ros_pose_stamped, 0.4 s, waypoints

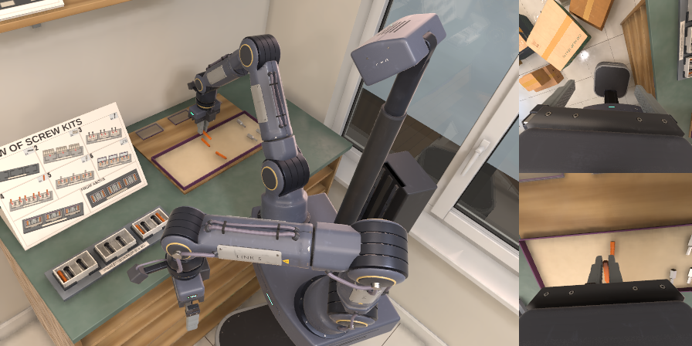R 179 -643 88, 3 -8 -100, -91 -42 1, 10. L 430 118 318, 0 0 -100, 0 -100 0, 110. Base. Camera 535 535 1135, -33 -62 -71, -93 34 13
right_pose: {position: {x: 0.1790, y: -0.6426, z: 0.0880}, orientation: {x: 0.842, y: -0.538, z: 0.032, w: 0.025}}
right_gripper: {position: 0.0103}
left_pose: {position: {x: 0.4296, y: 0.1177, z: 0.3183}, orientation: {x: -1.000, y: 0.000, z: 0.001, w: 0.001}}
left_gripper: {position: 0.1100}
base: {forward: 0.0000, left: 0.0000, turn_left: 0.000}

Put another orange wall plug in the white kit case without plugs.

right_pose: {position: {x: 0.2991, y: -0.5350, z: 0.0948}, orientation: {x: 0.835, y: -0.534, z: 0.110, w: 0.070}}
right_gripper: {position: 0.0083}
left_pose: {position: {x: 0.4296, y: 0.1175, z: 0.3184}, orientation: {x: -1.000, y: 0.000, z: 0.000, w: 0.000}}
base: {forward: 0.0000, left: -0.0001, turn_left: 0.000}
